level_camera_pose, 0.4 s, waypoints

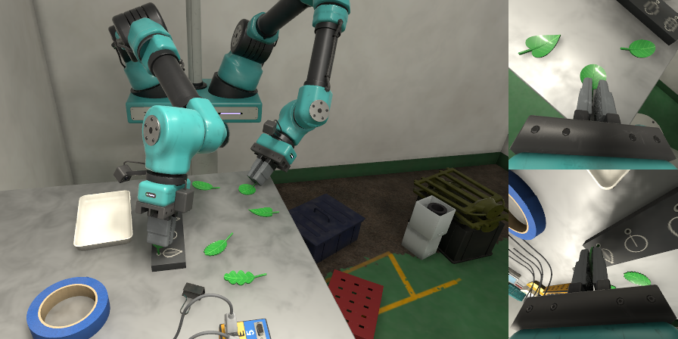R -144 450 516, -10 93 -34, 28 36 89, 5. L 30 480 779, -53 62 -57, -73 0 68, 8. Camera 504, 3 51 86, 100 -5 0
R464613379490593466528536589005 L507620445447562443427500568008

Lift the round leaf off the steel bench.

R464613379490593466528536589000 L508620445447562443427500568000
